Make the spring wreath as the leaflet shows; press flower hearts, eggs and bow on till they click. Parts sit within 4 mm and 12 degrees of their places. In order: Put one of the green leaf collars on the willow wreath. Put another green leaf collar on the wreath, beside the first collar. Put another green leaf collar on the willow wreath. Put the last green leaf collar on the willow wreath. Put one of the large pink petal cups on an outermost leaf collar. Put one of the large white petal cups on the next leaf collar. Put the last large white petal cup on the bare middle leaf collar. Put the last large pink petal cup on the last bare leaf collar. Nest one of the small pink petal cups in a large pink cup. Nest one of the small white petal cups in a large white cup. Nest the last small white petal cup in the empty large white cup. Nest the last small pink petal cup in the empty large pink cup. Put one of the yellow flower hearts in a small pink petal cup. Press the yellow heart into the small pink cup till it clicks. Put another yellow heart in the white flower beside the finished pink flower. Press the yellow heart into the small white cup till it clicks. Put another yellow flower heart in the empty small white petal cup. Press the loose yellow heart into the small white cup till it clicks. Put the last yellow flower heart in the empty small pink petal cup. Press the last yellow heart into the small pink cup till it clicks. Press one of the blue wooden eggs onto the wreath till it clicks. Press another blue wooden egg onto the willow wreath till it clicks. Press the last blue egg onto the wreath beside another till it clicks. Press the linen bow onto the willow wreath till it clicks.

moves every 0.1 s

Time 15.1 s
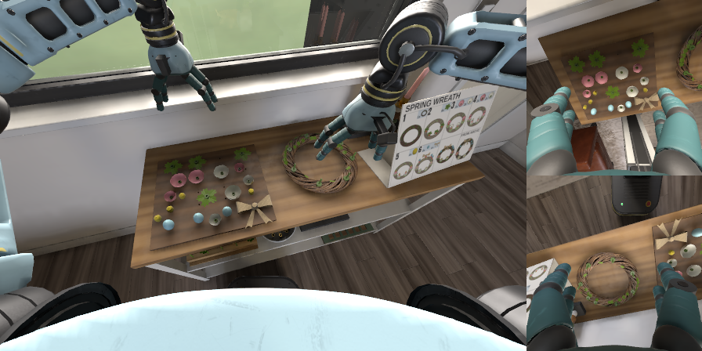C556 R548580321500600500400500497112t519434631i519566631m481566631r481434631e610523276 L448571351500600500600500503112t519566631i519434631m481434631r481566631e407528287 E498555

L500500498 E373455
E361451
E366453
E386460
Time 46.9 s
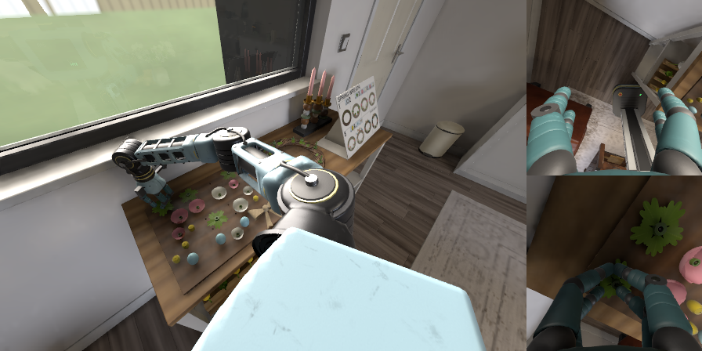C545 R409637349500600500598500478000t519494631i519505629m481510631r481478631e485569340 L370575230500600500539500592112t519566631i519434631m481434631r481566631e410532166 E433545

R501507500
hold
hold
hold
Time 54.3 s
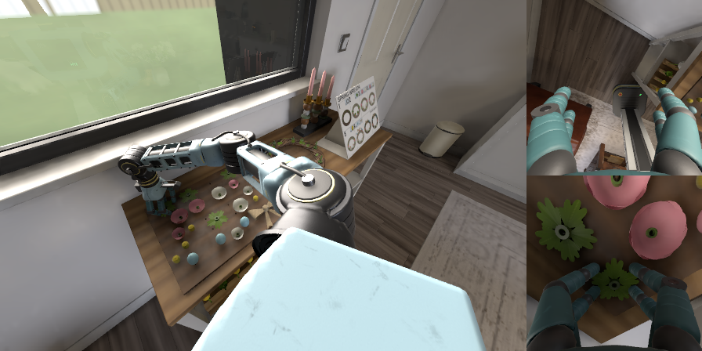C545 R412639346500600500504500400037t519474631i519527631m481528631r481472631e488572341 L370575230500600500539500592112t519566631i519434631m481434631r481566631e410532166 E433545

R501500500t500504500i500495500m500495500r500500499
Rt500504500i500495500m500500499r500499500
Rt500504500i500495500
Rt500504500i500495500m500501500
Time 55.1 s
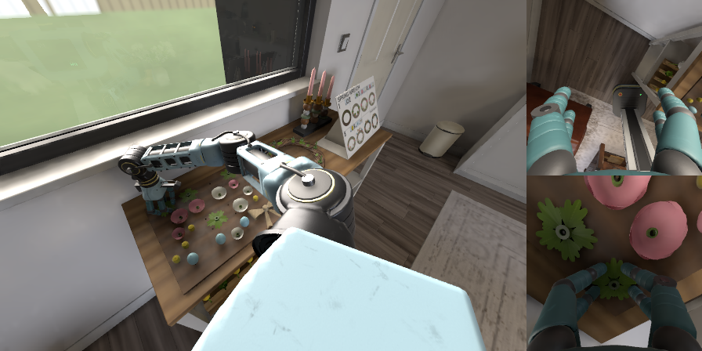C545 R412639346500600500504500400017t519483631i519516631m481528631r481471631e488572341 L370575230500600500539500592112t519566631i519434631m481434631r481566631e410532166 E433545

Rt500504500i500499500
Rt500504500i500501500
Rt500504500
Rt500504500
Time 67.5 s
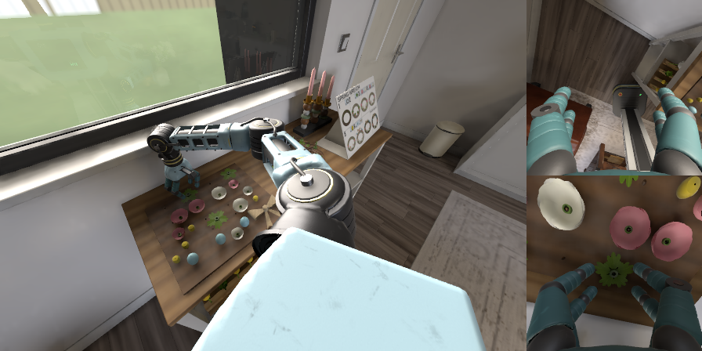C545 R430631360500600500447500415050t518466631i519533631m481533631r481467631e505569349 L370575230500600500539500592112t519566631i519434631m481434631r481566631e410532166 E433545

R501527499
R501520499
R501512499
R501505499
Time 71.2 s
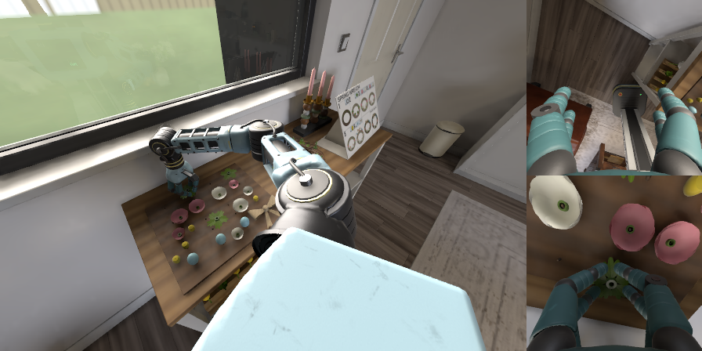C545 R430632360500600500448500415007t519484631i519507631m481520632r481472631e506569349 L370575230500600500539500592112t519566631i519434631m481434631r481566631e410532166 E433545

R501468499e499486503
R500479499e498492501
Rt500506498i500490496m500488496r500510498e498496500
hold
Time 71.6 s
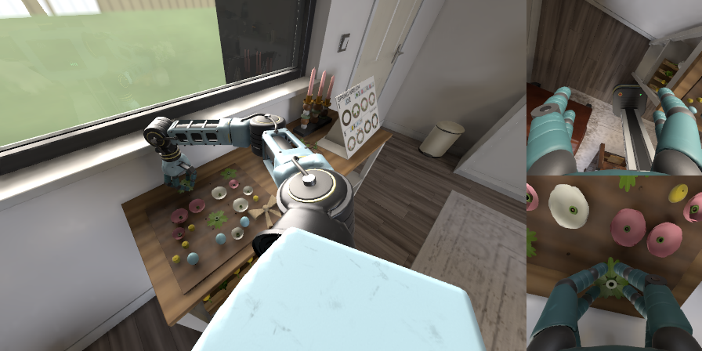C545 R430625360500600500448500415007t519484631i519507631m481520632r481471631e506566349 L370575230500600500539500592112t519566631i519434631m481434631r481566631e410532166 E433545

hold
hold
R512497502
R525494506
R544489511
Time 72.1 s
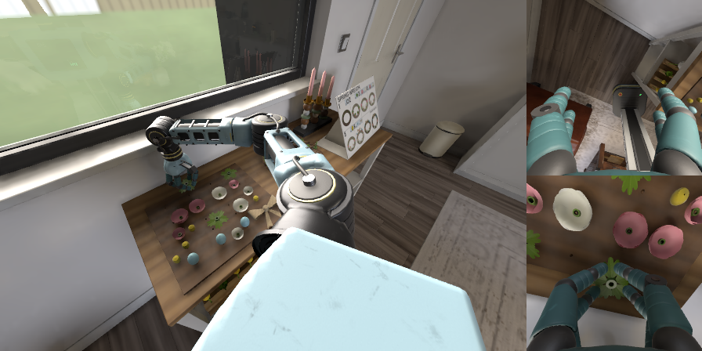C545 R432625361500600500448500415007t519484631i519507631m481520632r481471631e509565350 L370575230500600500539500592112t519566631i519434631m481434631r481566631e410532166 E433545

R558485515
R568484518500501500500t500507497i500489494m500486495r500511497
R573485519t500508497i500488494m500485495r500513497
R574489519t500509496i500486493m500484494r500514496
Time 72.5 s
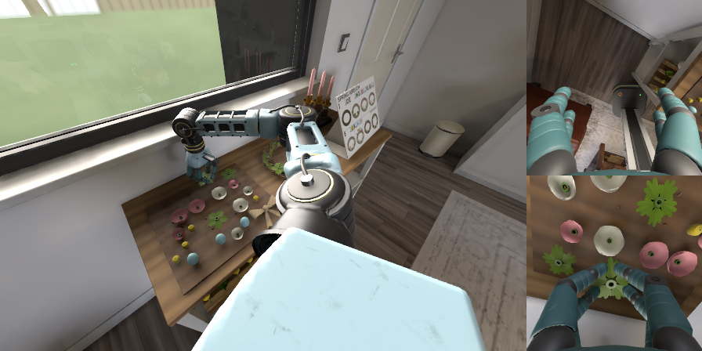C545 R451620366499600501447500415007t519484631i519507631m481520632r481471631e527560352 L370575230500600500539500592112t519566631i519434631m481434631r481566631e410532166 E433545

R575492519t500509497
R576496519
R576497520
R576498520
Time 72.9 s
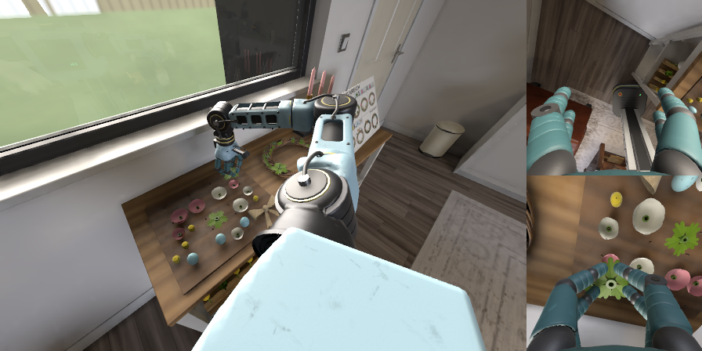C545 R475619372499600501447500415006t519484631i519507631m481520632r481471631e547552347 L370575230500600500539500592112t519566631i519434631m481434631r481566631e410532166 E433545

R576498520e547478474
R576499519500501499500t500508497i500488494m500485495r500513497
R576499519t500506498i500490496m500488496r500510498
R576500519t500507498i500490495m500487496r500511498
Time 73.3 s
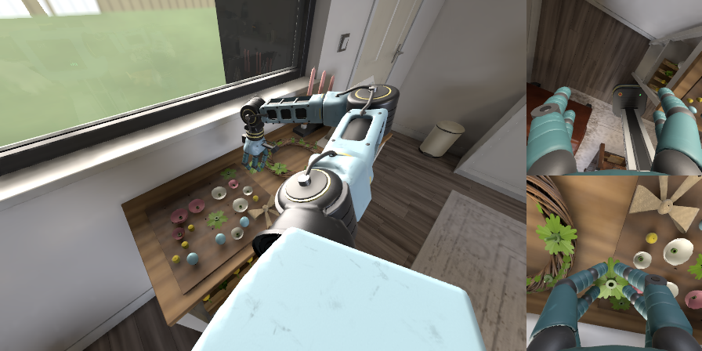C545 R498618379499600500447500416007t519484631i519507631m481520632r481471631e561544339 L370575230500600500539500592112t519566631i519434631m481434631r481566631e410532166 E433545

R576499519t500506498m500488496r500510498
R576499519t500507498i500489495m500487496r500512498e525489474
R574499519t500508497i500488494m500485495r500513497e521493477
R569499518500501500500t500507498i500489495m500487496r500512498e517497481
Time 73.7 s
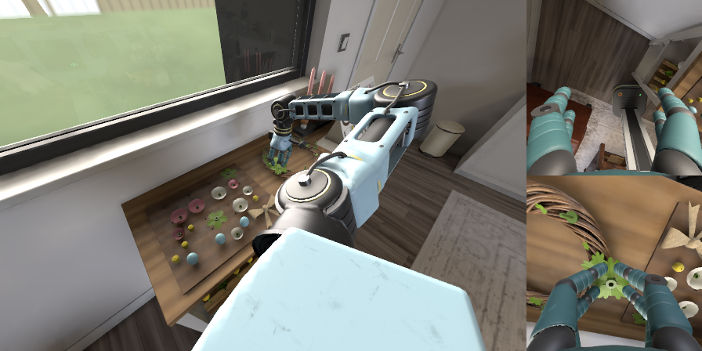C545 R522618386499600500446500416007t519484631i519507631m481519632r481471631e570540330 L369575230500600500539500592112t519566631i519434631m481434631r481566631e410532166 E433545

R562499516t500508497i500488494m500485495r500513497e513499485
R548499512t500509496i500486493m500484494r500514496
R535499508t500508497i500488494m500485495r500513497
R520499504500500499500t500506498i500490496m500488496r500510498
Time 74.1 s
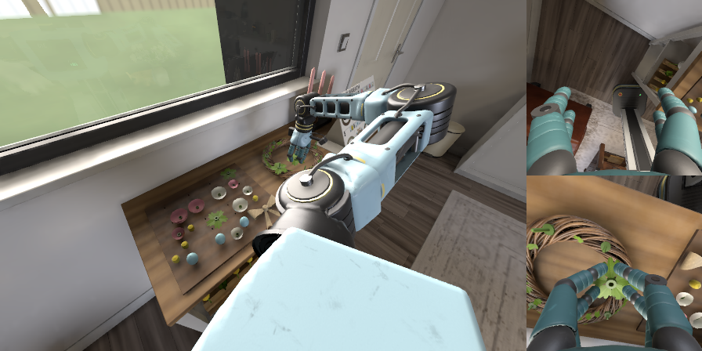C545 R538618390499600500446499416007t519484631i519507631m481519632r481471631e573540326 L369575230500600500539500592112t519566631i519434631m481434631r481566631e409532166 E433545

hold
R504499500
hold
hold
hold
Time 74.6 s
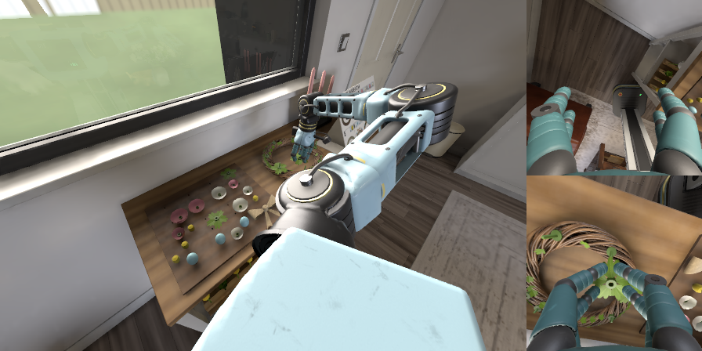C545 R541618391500600500446500416007t519484631i519507631m481519632r481471631e573540325 L369575230500600500539500592112t519566631i519434631m481434631r481566631e410532166 E433545

R509501493
R517503488501499500500
R521507486
R519510487500499500500
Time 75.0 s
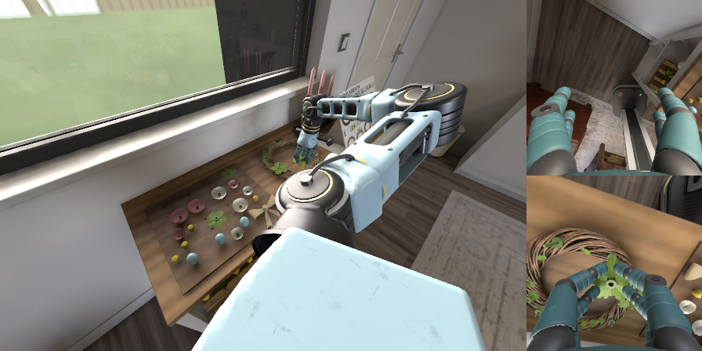C545 R545619389500600500446500416007t519484631i519507631m481519632r481471631e575539323 L369575230500600500539500592112t519566631i519434631m481434631r481566631e410532166 E433545

R513511491
R507511495
R503510498
R501509499
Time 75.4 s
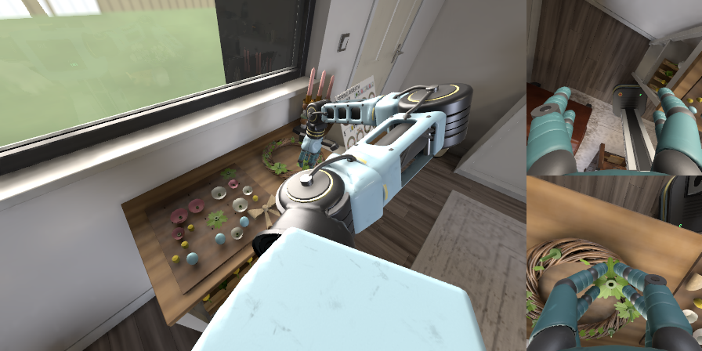C545 R548623387500600500447500415007t519484631i519507631m481519632r481471631e576539322 L369575230500600500539500592112t519566631i519434631m481434631r481566631e410532166 E433545

R500506499
R500503498
hold
hold
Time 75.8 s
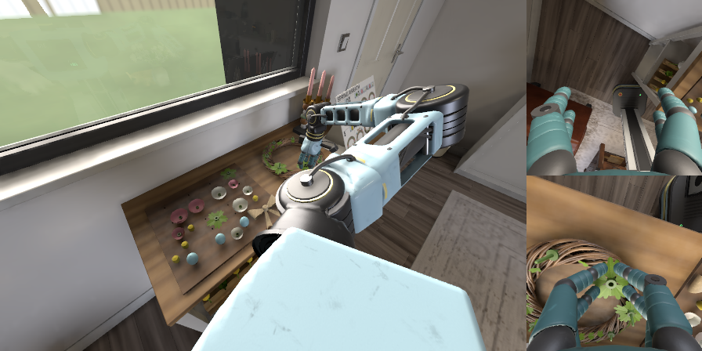C545 R548625387500600500447500415007t519484631i519507631m481519632r481471631e576539322 L369575230500600500539500592112t519566631i519434631m481434631r481566631e410532166 E433545

hold
R501505499
R501511499e500507503
R501516499
R500517499
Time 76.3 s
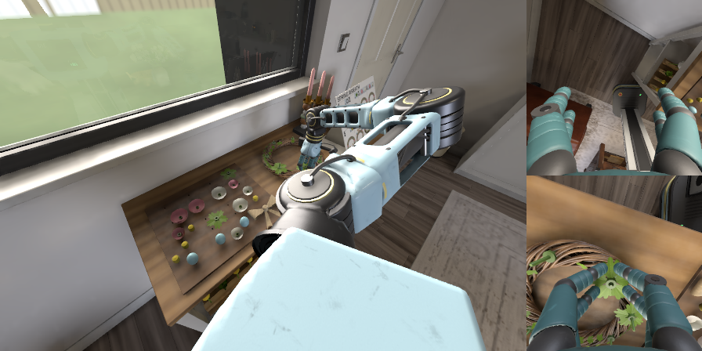C545 R548628387500600500447500415007t519484631i519507631m481519632r481471631e576541323 L369575230500600500539500592112t519566631i519434631m481434631r481566631e410533166 E433545

R500514499
R500511499
hold
hold
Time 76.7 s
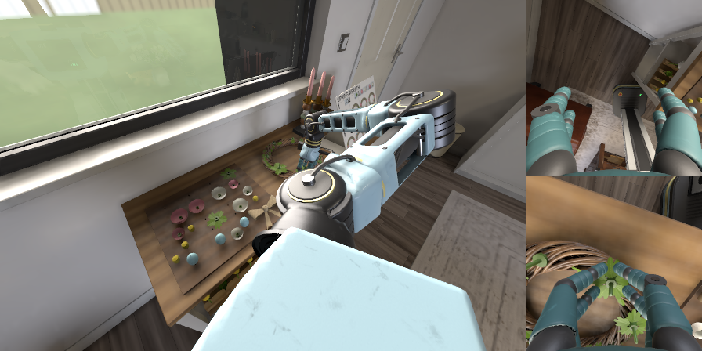C545 R548632387500600500447500415007t519484631i519507631m481519632r481471631e575542324 L369575230500600500539500592112t519566631i519434631m481434631r481566631e410533166 E433545

hold
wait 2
Rt500504498i500494496m500490496r500509498
Rt500496499i500507499m500500498r500504499
Rt500486500i500521500m500510499r500498500
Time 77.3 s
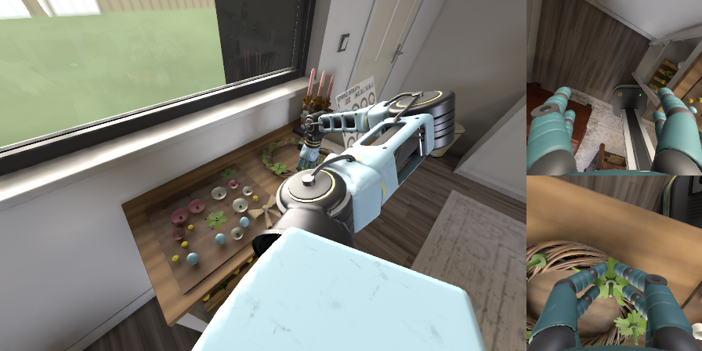C545 R548633387500600500447500415007t519484630i519507630m481520631r481471631e575542324 L369575230500600500539500592112t519566631i519434631m481434631r481566631e410533166 E433545

Rt500483501i500526501m500513500r500496500
Rm500514500r500494500
Rm500509500
Rm500504500r500498500
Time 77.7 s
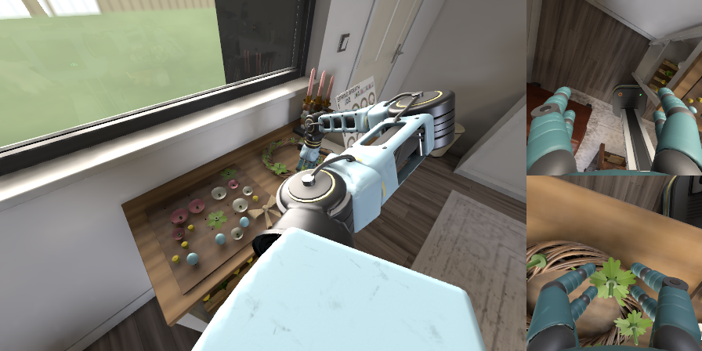C545 R548633387500600500447500415047t519468631i519531631m481533631r481467631e575542324 L369575230500600500539500592112t519566631i519434631m481434631r481566631e410533166 E433545

hold
Rm500499501
R501498499m500499500
R501492499
R501482499
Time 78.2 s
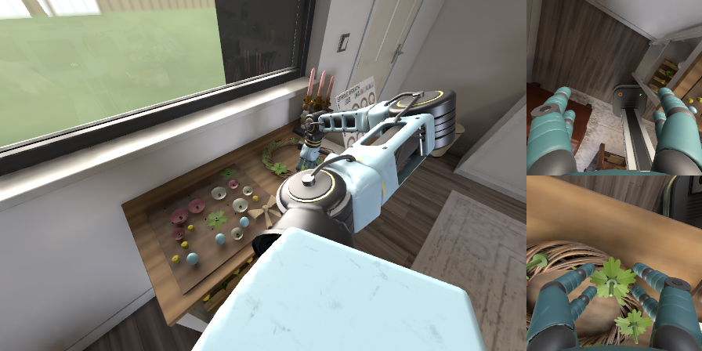C545 R548632387500600500447500415049t519467631i519533631m481533631r481466631e575542324 L369575230500600500539500592112t519566631i519434631m481434631r481566631e410533166 E433545

R499468499500498500500
R497454499500495500500
R489450499500490500500e503491492
R474457501500484500500
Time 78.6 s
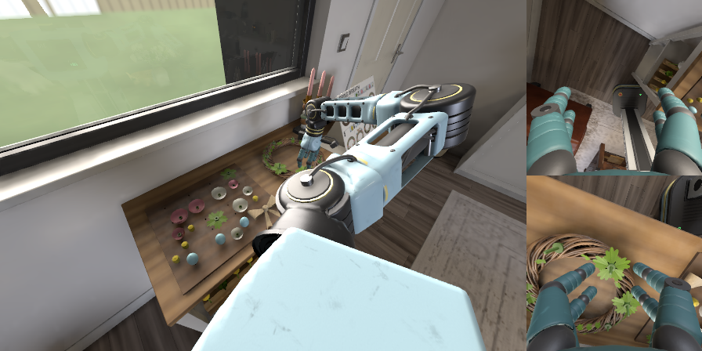C545 R546618387500600500452500412050t519467631i519533631m481533631r481466631e576538321 L369575230500600500539500592112t519566631i519434631m481434631r481566631e409533166 E433545

R461470502500479500500
R450484504500476500500
R445494504500475500500
R442500504500475500500
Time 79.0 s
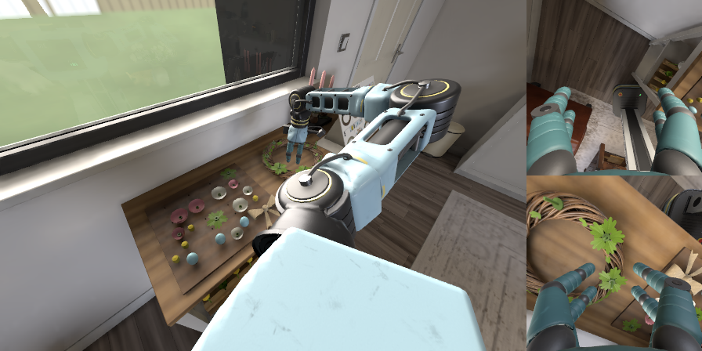C545 R531613388501600500476500403050t519467631i519533631m481533631r481466631e573538326 L369575230500600500539500592112t519566631i519434631m481434631r481566631e410532166 E433545

R442502503500475501500e477513529
R442503503500476501500e475516529
R443503503500476501500
R443504504500476501500
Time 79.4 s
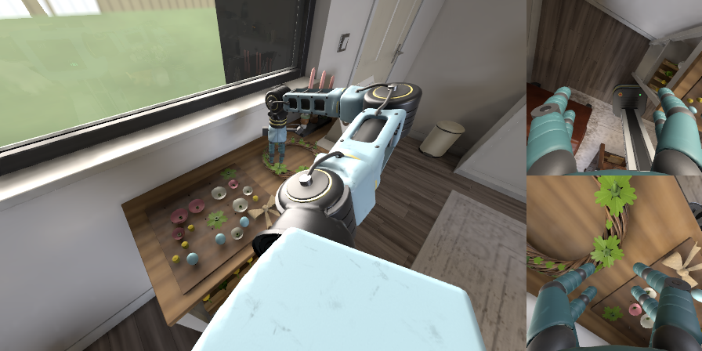C545 R513614390500600500502500400050t519467631i519533631m481533631r481466631e565543335 L369575230500600500539500592112t519566631i519434631m481434631r481566631e410533166 E433545

R443506504500475500500
R443509504501475500500
R444512503501476500500
R444514503501476501500
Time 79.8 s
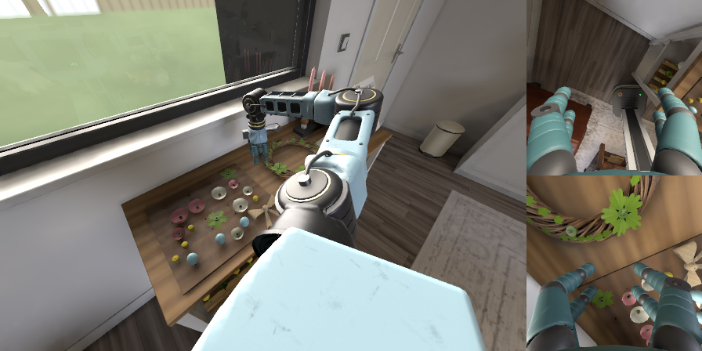C545 R495617392501600499529499404050t519467631i519533631m481533631r481466631e555548343 L370575230500600500539500592112t519566631i519434631m481434631r481566631e410532166 E433545

R444516503501476501500
R445517503501475501500
R447518503501476501500
R450517503501477501500
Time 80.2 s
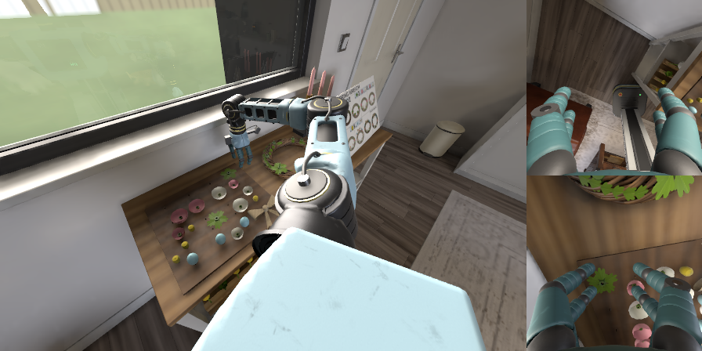C545 R477623393500600499553499415050t519467631i519533631m481533631r481466631e541555349 L370575230500600500539500592112t519566631i519434631m481434631r481566631e410532166 E433545

R457515502501482500500
R467512501
R479507500501495500500
R489503500
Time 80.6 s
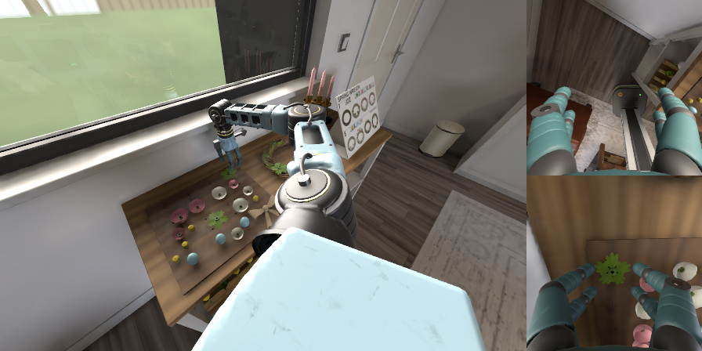C545 R467627394501600500564499423050t519467631i519533631m481533631r481466631e530560351 L370575230500600500539500592112t519566631i519434631m481434631r481566631e410532166 E433545

hold
hold
hold
hold
R500509498
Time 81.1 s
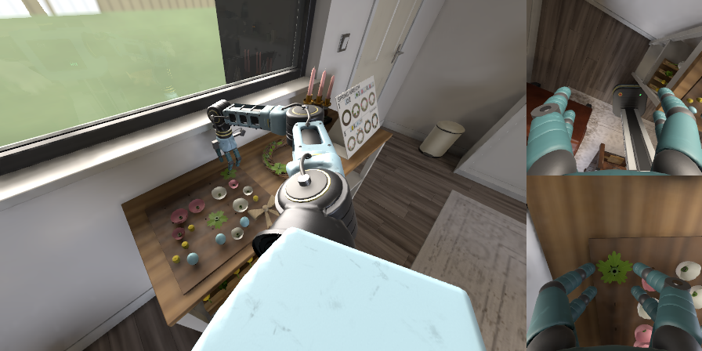C545 R466627394500600500564500423050t519467631i519533631m481533631r481466631e529561351 L370575230500600500539500592112t519566631i519434631m481434631r481566631e410532166 E433545

R500518498500499500500
R499527498
R500530498
R500527498
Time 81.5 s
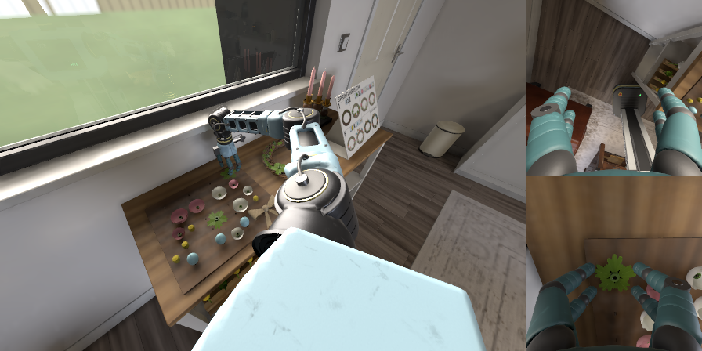C545 R466635394501600499564499424050t519467631i519533631m481533631r481466631e527563351 L370575230500600500539500592112t519566631i519434631m481434631r481566631e410532166 E433545

R501521498
hold
hold
R501501499
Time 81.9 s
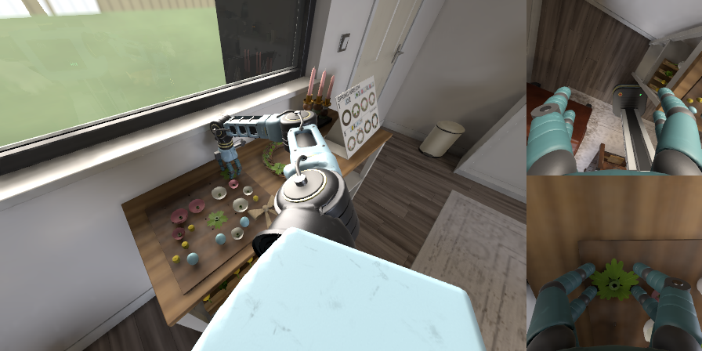C545 R466639394500600500564500424050t519467631i519533631m481533631r481466631e526564351 L370575230500600500539500592112t519566631i519434631m481434631r481566631e410532166 E433545

hold
hold
hold
Rt500505500i500495500m500495500r500505500
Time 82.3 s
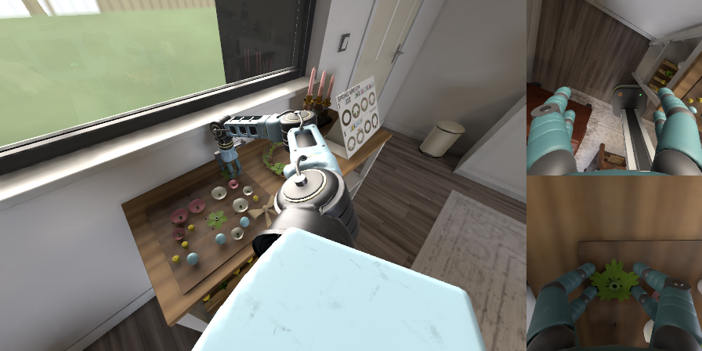C545 R466640394500600500564500424050t519467631i519533631m481533631r481467631e526564351 L370575230500600500539500592112t519566631i519434631m481434631r481566631e410532166 E433545

hold
Rt500505500i500494500m500495500
Rt500506500i500494500m500495500r500505500
Rt500506500i500494500m500495500
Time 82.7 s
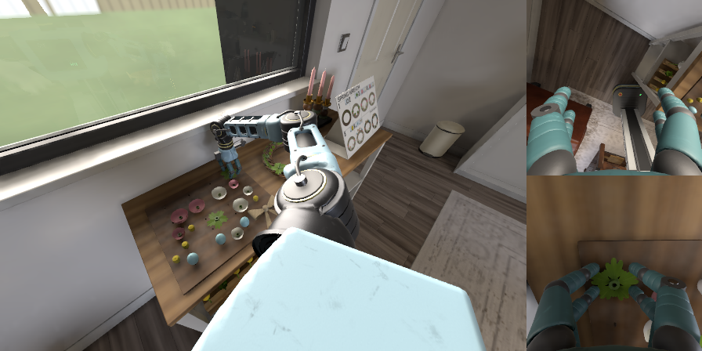C545 R466640394500600500564500424036t519474631i519526632m481528631r481471631e526564351 L370575230500600500539500592112t519566631i519434631m481434631r481566631e410532166 E433545

Rt500506500i500494500m500495500r500501500
Rt500506500i500494500m500501500r500499500
Rt500506500i500494500m500501500
Rt500506500i500494500
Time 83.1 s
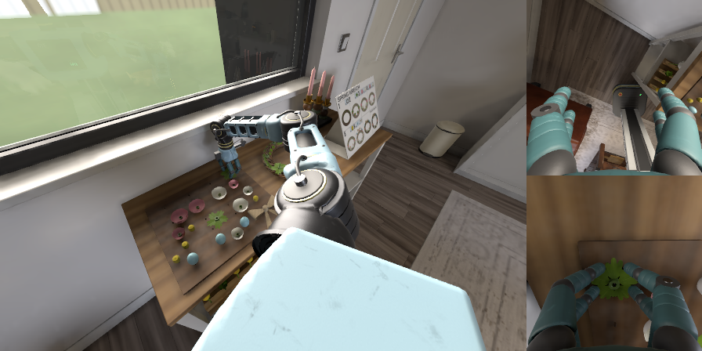C545 R466640394500600500564500424022t519481631i519520631m481528631r481470631e526564351 L370575230500600500539500592112t519566631i519434631m481434631r481566631e410532166 E433545

Rt500506500i500494500
Rt500501500i500494500
Rt500502499i500498499m500498499r500502500
Rt500505498i500494497m500492498r500507499
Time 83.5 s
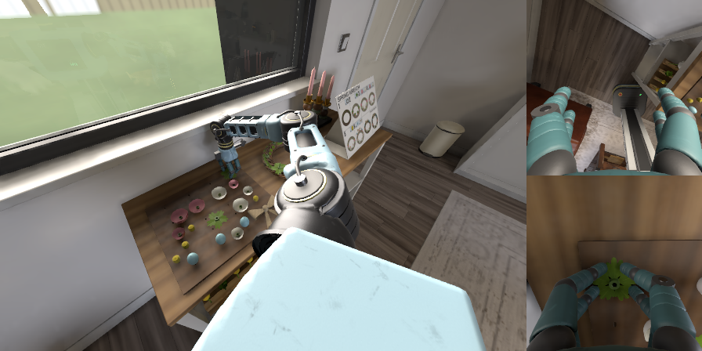C545 R466639394500600500564500424015t519484631i519515631m481528631r481470631e526564351 L370575230500600500539500592112t519566631i519434631m481434631r481566631e410532166 E433545

Rt500506498i500492497m500490498r500509499
R500499499t500505498i500493497r500509498
R500494499t500504499i500494498m500492499r500507499
R500486499t500505498i500493497m500492498r500507498
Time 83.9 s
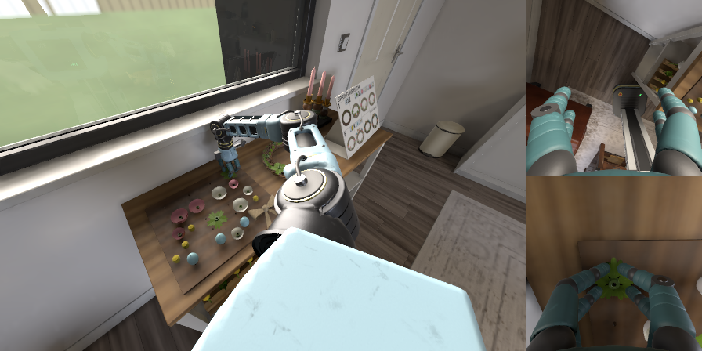C545 R466639394500600500564500424008t519487630i519512630m481524631r481475630e526564351 L370575230500600500539500592112t519566631i519434631m481434631r481566631e410532166 E433545

R500473499t500504499i500494498r500506499
R501463499i500493497r500507498
R501463498i500494498r500506499
R501468499t500505498i500493497m500491498r500508498
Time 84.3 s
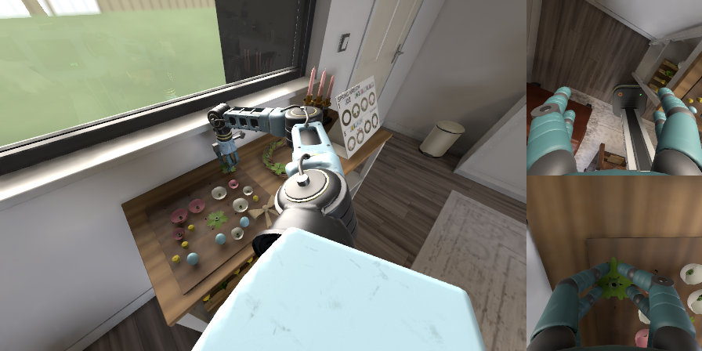C545 R466629394500600500564500424008t519487630i519512630m481524630r481475631e529561351 L370575230500600500539500592112t519566631i519434631m481434631r481566631e410532166 E433545

R500480499t500506498i500491497m500490498r500509498
R500489499t500505498i500493497m500491498r500508498
Rt500504499i500494498m500493499r500506499
Rm500493498
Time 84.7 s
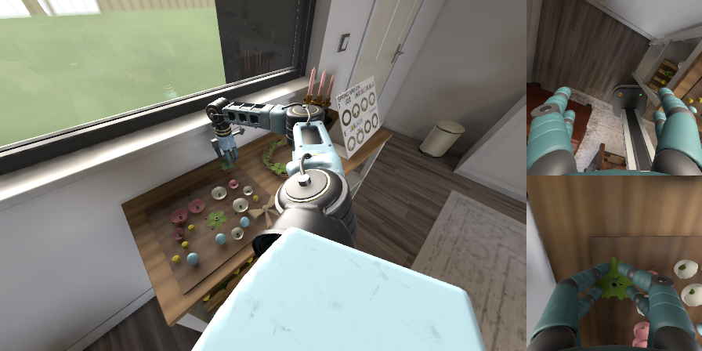C545 R466625394500600500564500424008t519487630i519512630m481524631r481475631e529560351 L370575230500600500539500592112t519566631i519434631m481434631r481566631e410532166 E433545

hold
hold
R511496499
R523493501
R542487502
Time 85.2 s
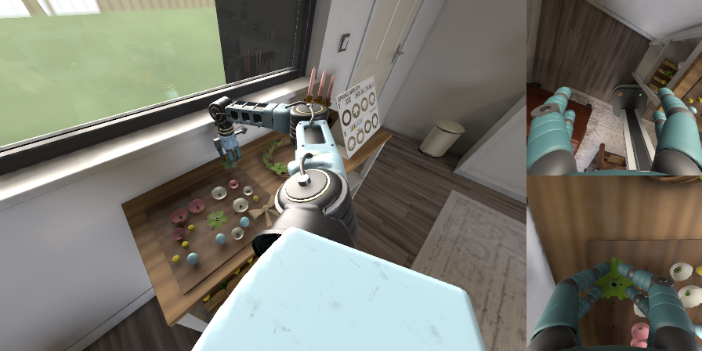C545 R470624394500600500564500424008t519487631i519512630m481524631r481475631e532560351 L370575230500600500539500592112t519566631i519434631m481434631r481566631e410532166 E433545

R557484504
R567483504
R571484505t500505498i500493497m500491498r500508498
R573489505t500506497i500491496m500490497r500509497e545479481
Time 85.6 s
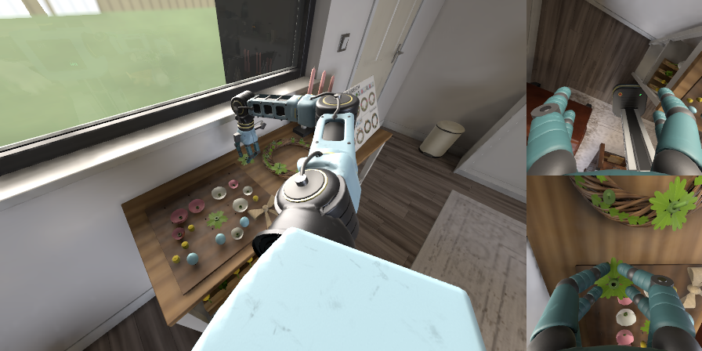C545 R487620396500600500564500424008t519487631i519512630m481524631r481475631e546552348 L370575230500600500539500592112t519566631i519434631m481434631r481566631e410532166 E433545

R574493505t500507497i500490496m500489497r500511497e541481479
R575497505t500505498i500492497m500491498r500508498e538485478
R575498505t500504499i500494498m500493499r500506499
R575498505
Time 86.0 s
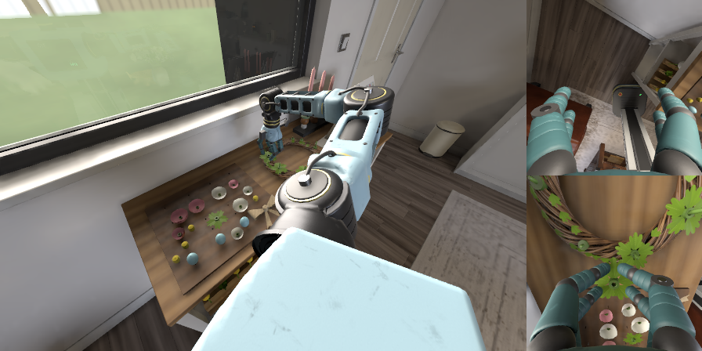C545 R513618398500600500565500424008t519488630i519512630m481524631r481475631e558546341 L370575230500600500539500592112t519566631i519434631m481434631r481566631e410532166 E433545

R575498505i500493497m500492498r500507498
R574499505
R574499505
R574499505e517497484
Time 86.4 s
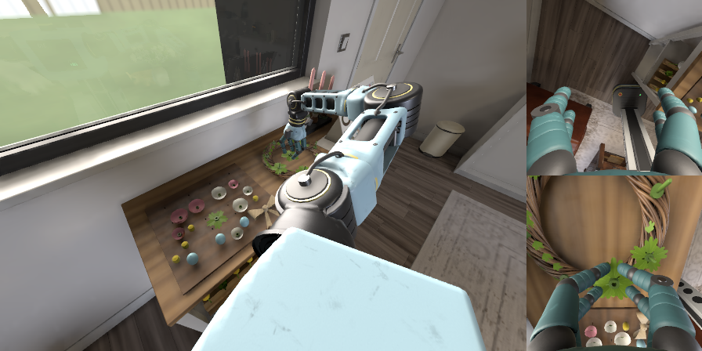C545 R536618400500600500565500424008t519488630i519512630m481524631r481475630e566542334 L369575230500600500539500592112t519566631i519434631m481434631r481566631e410533166 E433545

R573499505e516501484
R568499504
R560499503t500505498m500491498
R546499502i500492497r500508498
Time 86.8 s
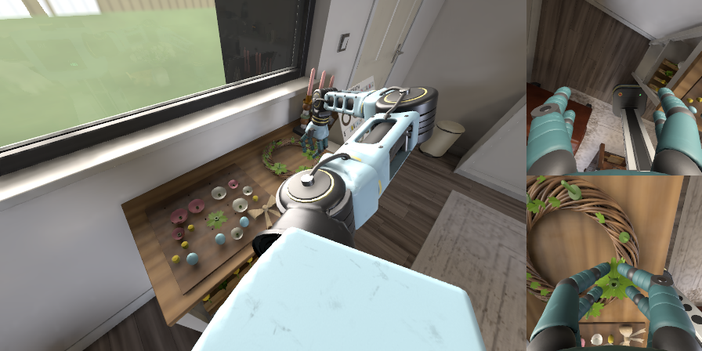C545 R557619402500600500565500424008t519488630i519512630m481524631r481475630e571543329 L369575230500600500539500592112t519566631i519434631m481434631r481566631e409533166 E433545

R533499501i500491496m500490497r500509498
R519499500
hold
R504499499
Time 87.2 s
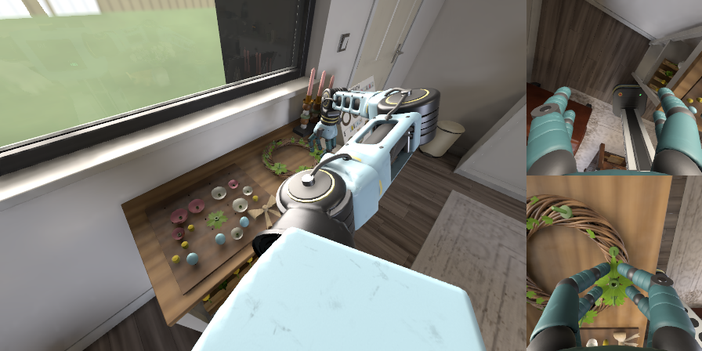C545 R563619402500600500564500424008t519488630i519512630m481524631r481475631e571543329 L369575230500600500539500592112t519566631i519434631m481434631r481566631e409533166 E433545

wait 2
Rt499506498m500489497r500510498
R504500503i500490496
R512502509500501500500t500506497r500510497
R517506513
